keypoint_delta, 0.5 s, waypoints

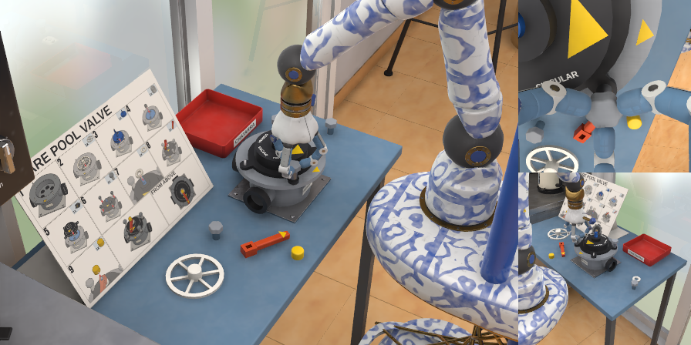R 70 1069 1281, 0 100 0, 62 0 -78, 23, tips 0 -20 132, 17 9 132, -16 9 132. Base. Camera 1195, 0 64 76, 100 0 0

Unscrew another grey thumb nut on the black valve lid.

R500499501502500480498500520t500502499i497498499m503499499 B500500500
